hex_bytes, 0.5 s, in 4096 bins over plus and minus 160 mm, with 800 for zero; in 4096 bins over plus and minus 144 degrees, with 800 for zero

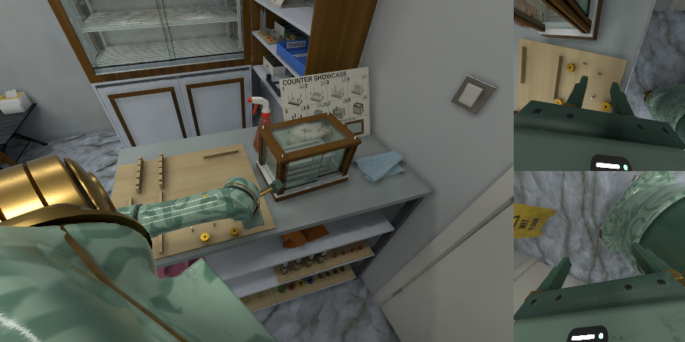R 158 876 -283, 1 100 1, -91 1 42, 110. L -6 555 399, 15 86 49, 27 44 -85, 42. Base. Camera 1517, 0 71 71, 100 0 0

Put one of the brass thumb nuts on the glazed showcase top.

8008008008008008000014F28ED8C56AF7157B29EA800800800
